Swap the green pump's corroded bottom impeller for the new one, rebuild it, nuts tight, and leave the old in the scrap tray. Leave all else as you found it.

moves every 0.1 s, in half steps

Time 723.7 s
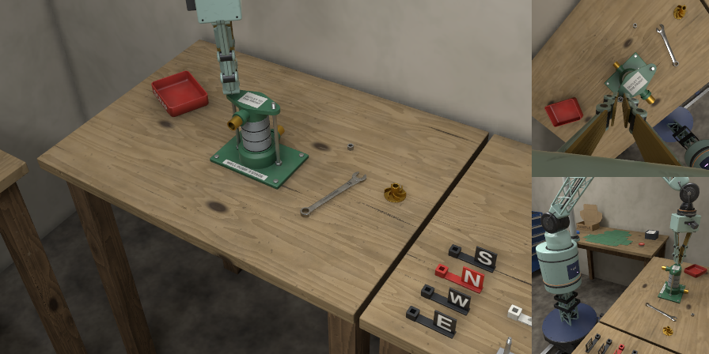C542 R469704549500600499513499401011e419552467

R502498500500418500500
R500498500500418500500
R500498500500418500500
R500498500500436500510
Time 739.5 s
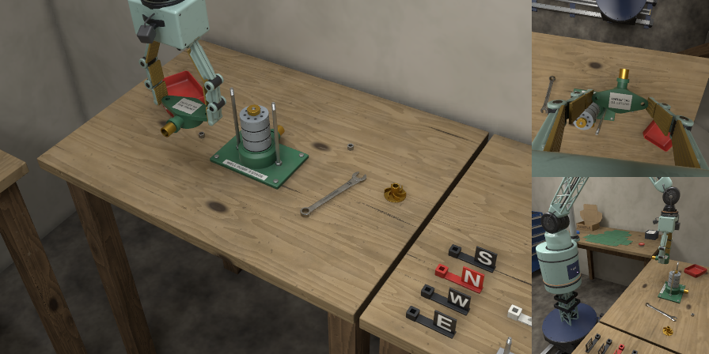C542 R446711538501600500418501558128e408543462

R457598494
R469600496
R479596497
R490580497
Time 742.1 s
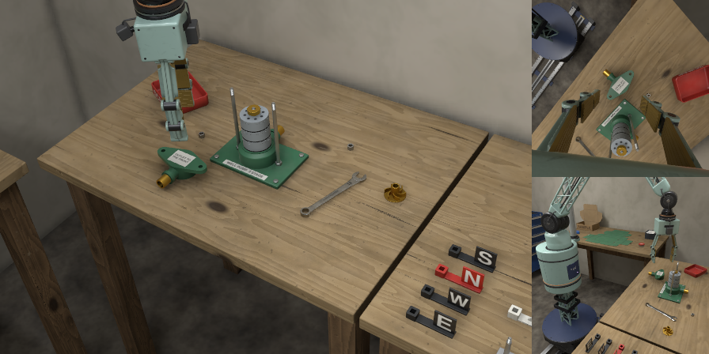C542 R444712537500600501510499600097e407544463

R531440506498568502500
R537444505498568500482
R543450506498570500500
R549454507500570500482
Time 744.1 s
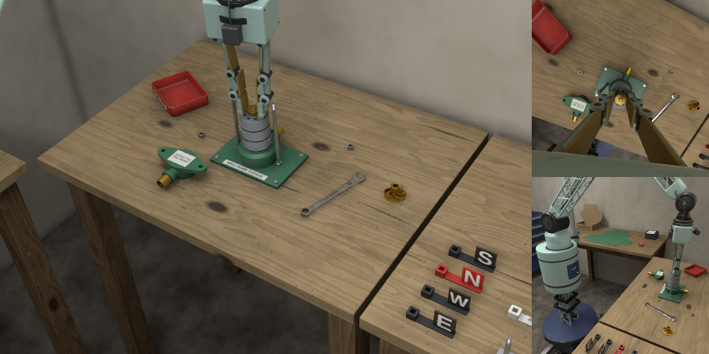C542 R479713542500600500594500465030e427555466

hold
hold
hold
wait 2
R500498500500464500500
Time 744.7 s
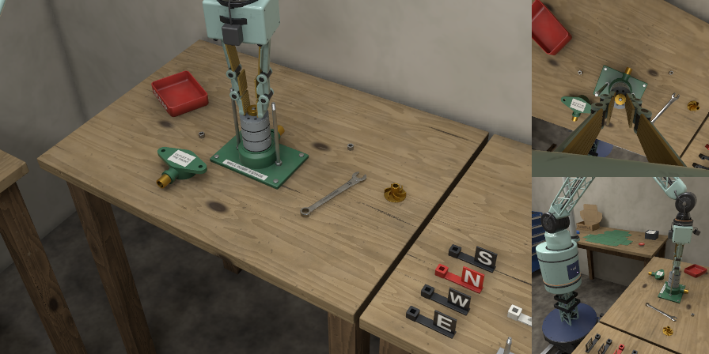C542 R480713542501600500594499465025e427555466

R500498500500430500500
R500498500500418500500
R500498500500418500500
R500498500500418500500
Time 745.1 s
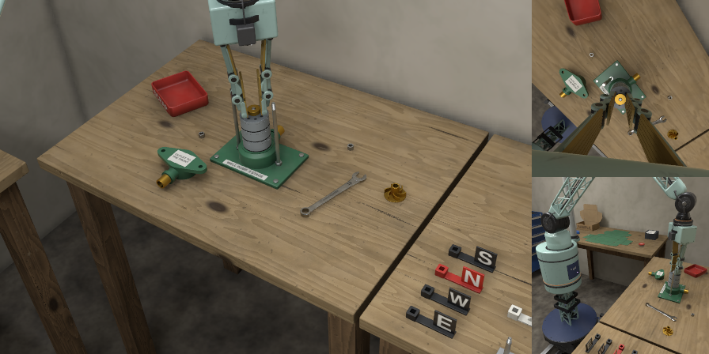C542 R480713542500600500598499521025e427555466

R500498500500418500500
R500498500500420500500
R500498500500420500500
R500498500500418500500
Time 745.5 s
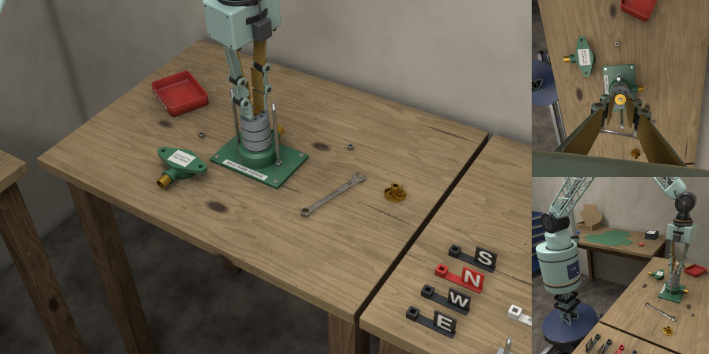C542 R480713542500600501568500573025e427555465

R498498500500418500500
R498498500500418500500
R498498500500418500500
R500498500500418500500
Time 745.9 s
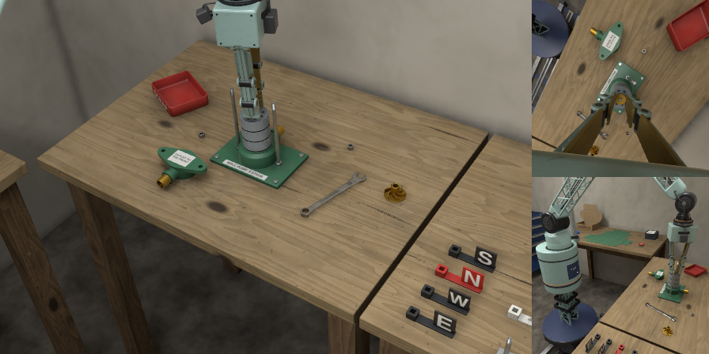C542 R480713542500600501512499599025e427555465

R500498500500418500500
R498498500500418500500
R498498500500418500500
R498498500500418500500
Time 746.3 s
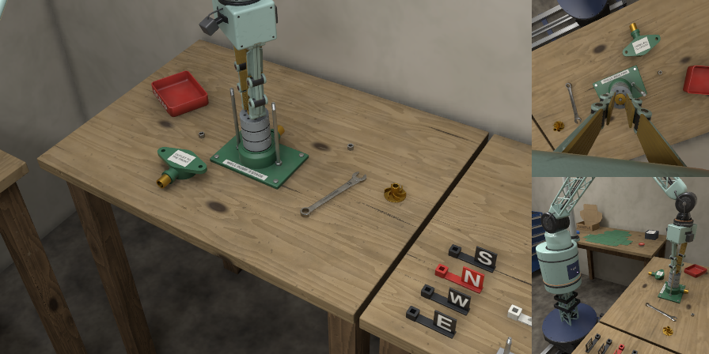C542 R480713542500600500459499591025e427555466

R500498500500418500500
R500498500500420500500
R498498500500420500500
R498498500500418500500
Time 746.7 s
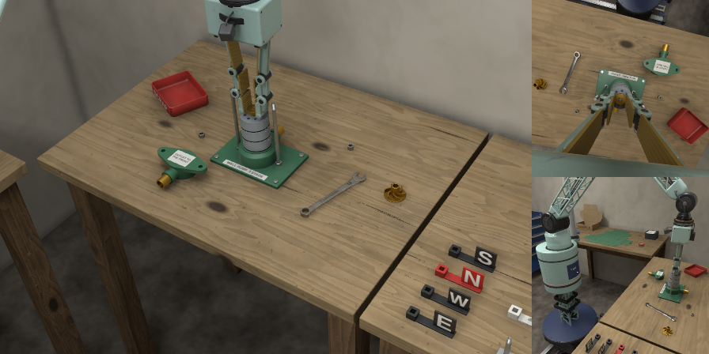C542 R480713542499600500410499544025e427555466

R498498500500418500500
R500498500500418500500
R500498500500418500500
R500498500500418500500
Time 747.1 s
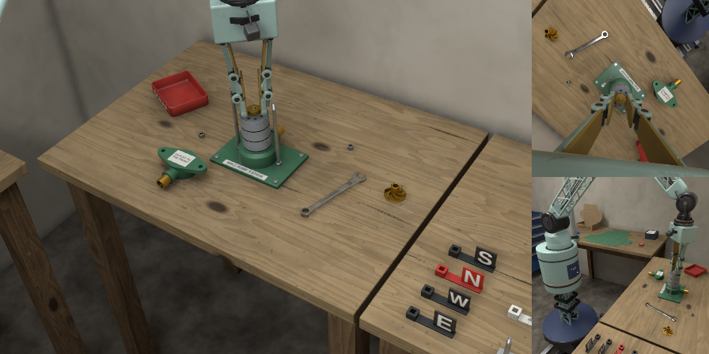C542 R480713542499600500401499484025e427555466

R500498500500418500500
R500498500500418500500
R500498500500420500500
R500498500500420500500
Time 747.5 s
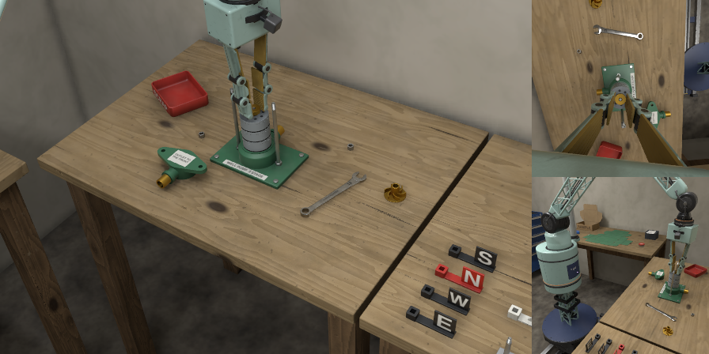C542 R480713542500600499429499430025e427555466

R500498500500418500500
R500498500500418500500
R500498500500418500500
R500498500500418500500
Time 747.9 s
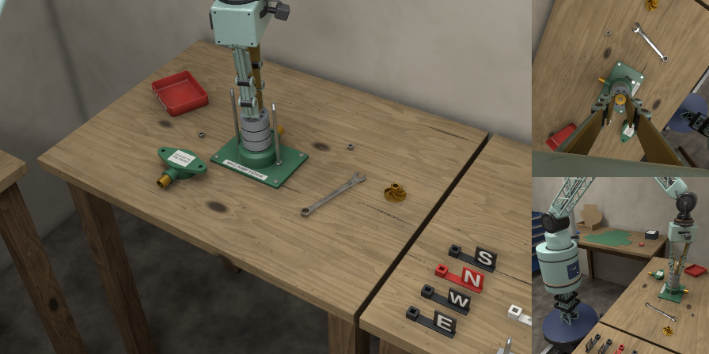C542 R480713542500600499483499401025e427555466

R500498500500418500500
R500498500500418500500
R500498500500418500500
R500498500500418500500
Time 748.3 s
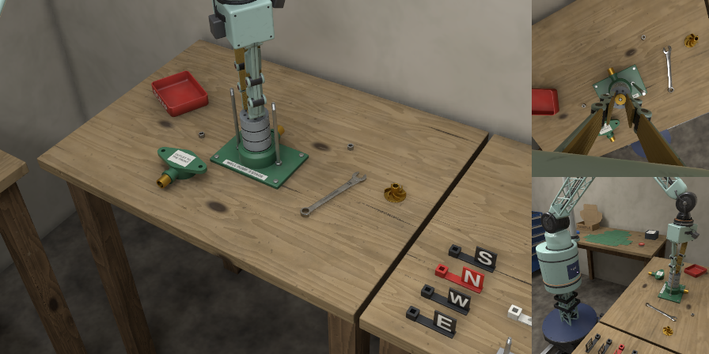C542 R480713542500600499544499410025e427555466

R500498500500438500510
R500498500500470500509
hold
hold
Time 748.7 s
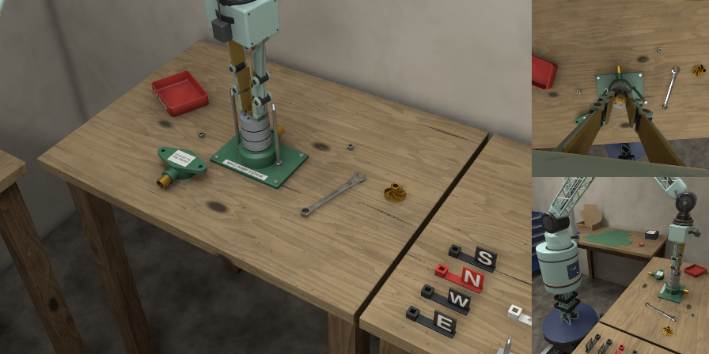C542 R480712542501600500568499427035e426555466

hold
hold
R500500500500518500500
R500500500500552500500
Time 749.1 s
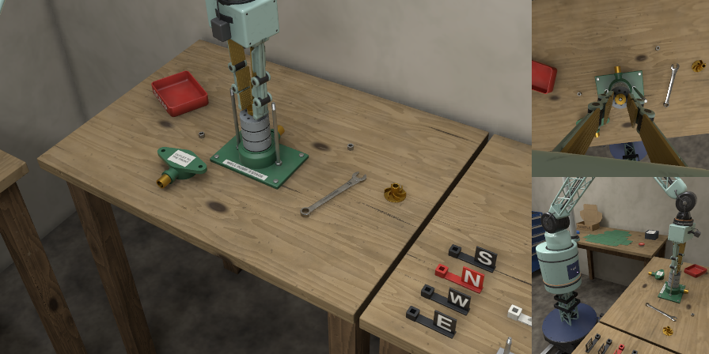C542 R480712542501600500560499420035e426555466

R500500500500574500500
R500500500500582500500
R500500500500582500500
R500500500500580500500
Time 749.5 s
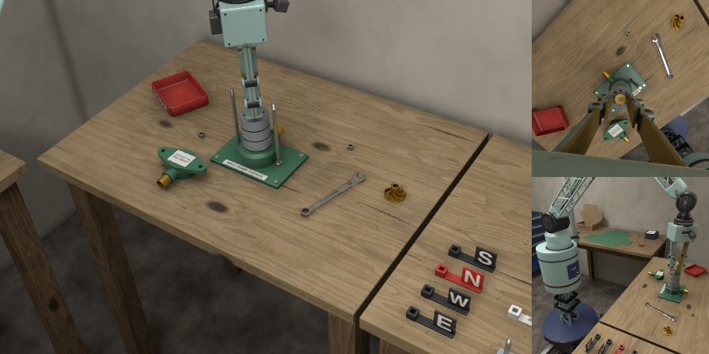C542 R480712542500600499503499400035e427555466

R500500500500580500500
R500500500500582500500
R500500500500582500500
R500500500500582500500
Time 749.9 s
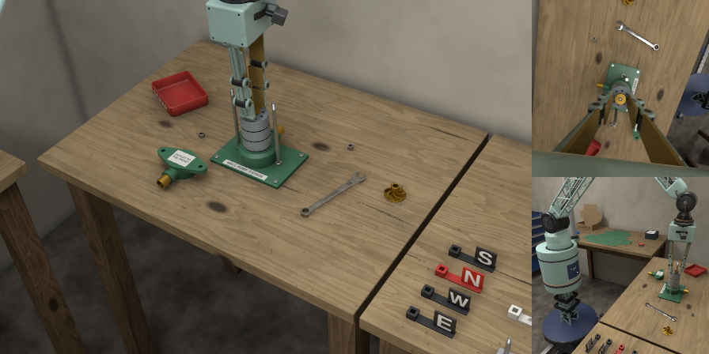C542 R480712542500600499444499417035e427555466

R500500500500580500500
R500500500500580500500
R500500500500580500500
R500500500500580500500
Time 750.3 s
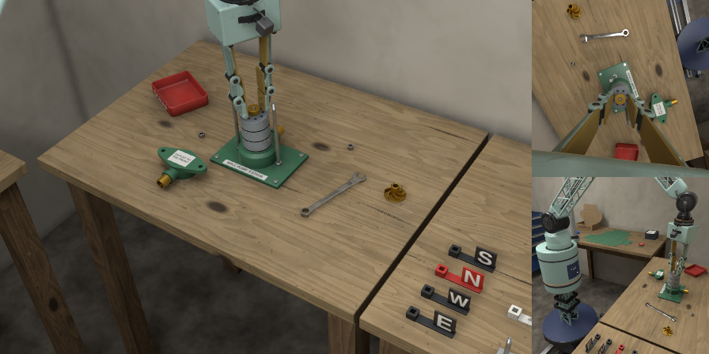C542 R480712542500600499407500464035e427555466

R500500500500582500500
R500500500500582500500
R500500500500580500500
R500500500500580500500
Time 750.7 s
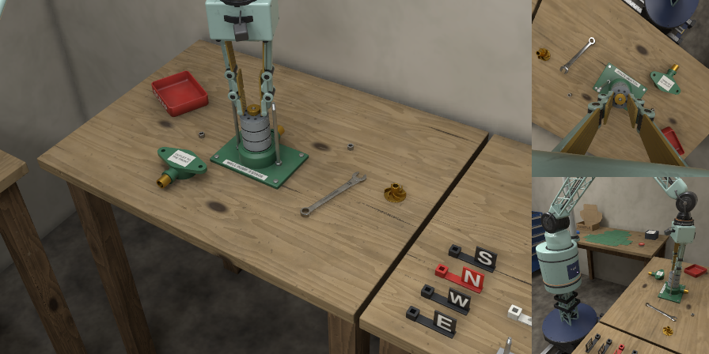C542 R480712542500600500403500524035e427555466

R500500500500582500500
R500500500500580500500
R500500500500580500500
R500500500500582500500
